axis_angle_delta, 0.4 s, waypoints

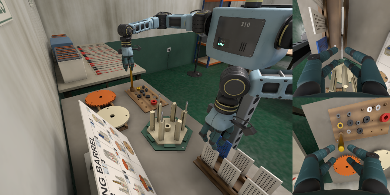R 442 -447 187, 0 0 -100, 18 98 1, 28, tips 19 -22 131, 19 23 131, -19 22 131, -19 -22 131. L 435 216 146, 0 0 -100, 100 -1 0, 14, tips 19 15 131, 19 -15 131, -19 -15 131, -19 15 131. Base. Camera 801 396 538, -42 -73 -54, -86 51 -1

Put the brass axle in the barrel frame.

right position: 0.0 0.1 -3.3; rotation: 0.15 -0.99 0.06 0.2; gripper: 2.8; thumb: 0.0 0.1 0.0; index: 0.0 0.0 0.0; middle: 0.0 0.0 0.0; ring: 0.0 0.0 0.0
left position: 0.0 0.0 0.0; gripper: 1.5; thumb: 0.0 0.0 0.0; index: 0.0 0.0 0.0; middle: 0.0 0.0 0.0; ring: 0.0 0.0 0.0
